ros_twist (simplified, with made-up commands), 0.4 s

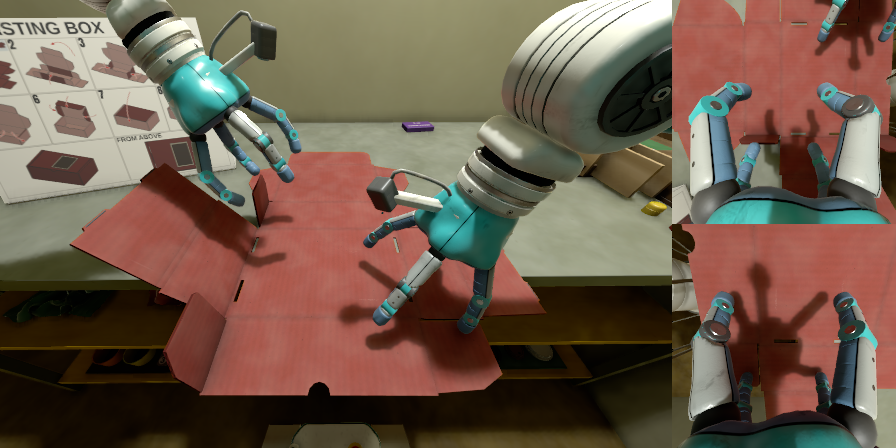R 313 -96 36, 0 25 -97, 71 -68 -18, 126, tips 0 -72 124, 71 0 124, 0 69 125, -69 0 125. L 427 92 117, 0 -47 -88, -71 -62 33, 92, tips 0 53 124, 52 0 124, 0 -52 124, -52 0 123. Base. Head 0 43. Camera 160 0 269, 73 0 -68, 0 -100 0

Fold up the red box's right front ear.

right_twist: {linear: {x: -0.082, y: -0.079, z: 0.022}, angular: {x: 0.64, y: 0.00, z: -0.01}}
right_gripper: {position: 0.120}
right_thumb: {thumb_x: 0.000, thumb_y: 0.018, thumb_z: 0.005}
right_index: {index_x: -0.026, index_y: 0.000, index_z: 0.008}
right_middle: {middle_x: 0.000, middle_y: -0.025, middle_z: 0.008}
right_ring: {ring_x: 0.026, ring_y: 0.000, ring_z: 0.007}
left_twist: {linear: {x: -0.099, y: -0.023, z: -0.034}, angular: {x: 0.72, y: -0.01, z: 0.00}}
left_gripper: {position: 0.108}
left_thumb: {thumb_x: 0.000, thumb_y: 0.014, thumb_z: 0.000}
left_index: {index_x: 0.016, index_y: 0.000, index_z: 0.000}
left_middle: {middle_x: 0.000, middle_y: -0.016, middle_z: 0.000}
left_ring: {ring_x: -0.015, ring_y: 0.000, ring_z: 0.000}
cmd_vel: {linear: {x: 0.000, y: 0.000}, angular: {z: 0.000}}
head: {pan: 0.00, tilt: 0.00}
